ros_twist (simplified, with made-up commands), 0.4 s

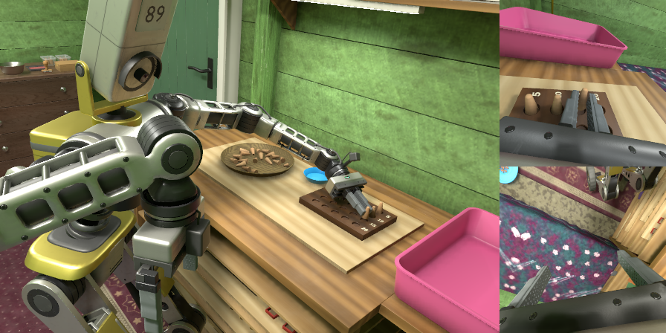R 318 -347 254, 0 0 -100, 0 100 0, 110. L 622 290 63, 61 -72 -34, -76 -65 0, 15. Base. Camera 487 -716 636, -18 88 -43, 97 23 6

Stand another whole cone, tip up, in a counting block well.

right_twist: {linear: {x: 0.000, y: 0.000, z: 0.000}, angular: {x: 0.00, y: 0.00, z: 0.00}}
right_gripper: {position: 0.110}
left_twist: {linear: {x: -0.001, y: -0.002, z: -0.021}, angular: {x: 0.00, y: -0.03, z: -0.02}}
left_gripper: {position: 0.005}
cmd_vel: {linear: {x: 0.000, y: 0.000}, angular: {z: 0.000}}
